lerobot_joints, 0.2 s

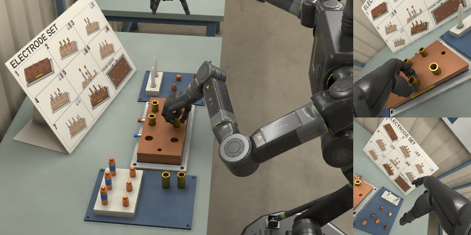R joints 86 49 -53 92 -116 94 -146, 550 -290 321, 0 0 -100, 100 0 0, 96, tips 15 -12 123, 24 105 124, 6 106 125, -10 40 66, -22 39 59. L joints 61 17 -70 101 27 -90 71, 498 0 72, 2 -3 -100, -100 0 -2, 17, tips 15 -29 124, 24 -61 126, 6 -62 125, -10 -43 56, -22 -42 51. Torso joints 331. Base. Camera 359 1396 1192, 8 -78 -62, -99 -10 0
{"right_j1.pos": 86.4, "right_j2.pos": 48.5, "right_j3.pos": -52.7, "right_j4.pos": 92.4, "right_j5.pos": -115.9, "right_j6.pos": 94.4, "right_j7.pos": -146.0, "right_grip.pos": 100, "right_thumb_x.pos": 15.1, "right_thumb_y.pos": -12.3, "right_thumb_z.pos": 123.0, "right_index_x.pos": 23.9, "right_index_y.pos": 105.4, "right_index_z.pos": 124.4, "right_middle_x.pos": 6.1, "right_middle_y.pos": 106.3, "right_middle_z.pos": 125.3, "right_ring_x.pos": -10.0, "right_ring_y.pos": 39.9, "right_ring_z.pos": 66.3, "right_little_x.pos": -21.6, "right_little_y.pos": 39.1, "right_little_z.pos": 59.4, "left_j1.pos": 61.2, "left_j2.pos": 17.5, "left_j3.pos": -70.5, "left_j4.pos": 100.7, "left_j5.pos": 27.0, "left_j6.pos": -90.5, "left_j7.pos": 70.9, "left_grip.pos": 18, "left_thumb_x.pos": 14.6, "left_thumb_y.pos": -29.2, "left_thumb_z.pos": 124.4, "left_index_x.pos": 24.2, "left_index_y.pos": -60.9, "left_index_z.pos": 125.9, "left_middle_x.pos": 6.1, "left_middle_y.pos": -61.8, "left_middle_z.pos": 125.5, "left_ring_x.pos": -10.4, "left_ring_y.pos": -42.6, "left_ring_z.pos": 56.0, "left_little_x.pos": -22.0, "left_little_y.pos": -41.8, "left_little_z.pos": 50.9, "t1.pos": 330.9, "forward.pos": 0.0, "left.pos": 0.0, "turn_left.pos": 0.0}

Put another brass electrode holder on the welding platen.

{"right_j1.pos": 86.4, "right_j2.pos": 48.5, "right_j3.pos": -52.7, "right_j4.pos": 92.4, "right_j5.pos": -115.9, "right_j6.pos": 94.4, "right_j7.pos": -146.0, "right_grip.pos": 100, "right_thumb_x.pos": 14.9, "right_thumb_y.pos": -12.0, "right_thumb_z.pos": 123.1, "right_index_x.pos": 23.6, "right_index_y.pos": 105.5, "right_index_z.pos": 124.3, "right_middle_x.pos": 5.4, "right_middle_y.pos": 106.3, "right_middle_z.pos": 125.3, "right_ring_x.pos": -10.3, "right_ring_y.pos": 39.9, "right_ring_z.pos": 66.9, "right_little_x.pos": -21.3, "right_little_y.pos": 38.7, "right_little_z.pos": 59.9, "left_j1.pos": 61.1, "left_j2.pos": 17.5, "left_j3.pos": -70.5, "left_j4.pos": 100.7, "left_j5.pos": 26.9, "left_j6.pos": -90.3, "left_j7.pos": 70.9, "left_grip.pos": 19, "left_thumb_x.pos": 14.6, "left_thumb_y.pos": -28.1, "left_thumb_z.pos": 124.4, "left_index_x.pos": 24.2, "left_index_y.pos": -62.5, "left_index_z.pos": 125.9, "left_middle_x.pos": 6.0, "left_middle_y.pos": -62.8, "left_middle_z.pos": 125.5, "left_ring_x.pos": -10.5, "left_ring_y.pos": -42.3, "left_ring_z.pos": 56.0, "left_little_x.pos": -21.6, "left_little_y.pos": -41.8, "left_little_z.pos": 50.9, "t1.pos": 330.9, "forward.pos": -0.1, "left.pos": 0.2, "turn_left.pos": 0.0}
